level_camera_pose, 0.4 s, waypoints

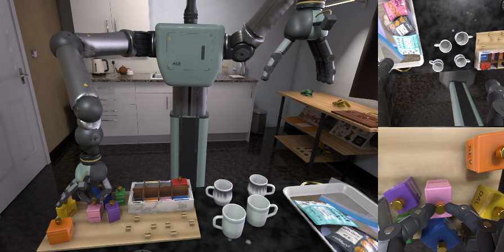R -305 489 579, -7 100 -2, -98 -8 -18, 12, tips 0 -17 144, 23 96 135, 0 13 145, -23 97 134. L 275 67 558, 0 100 0, -100 0 4, 126, tips 0 76 145, 23 -74 147, 0 -74 147, -23 -74 147. Base. Camera 1322, 1 35 94, 100 -2 0
R424622395493600498402492482012t500500500i500500500m500500500r500500500 L569517390500600500400500504126t500500500i500500500m500500500r500500500 B500500500

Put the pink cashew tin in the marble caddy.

R424614395493600498402492482000t500510496i500493505m500486495r500492506
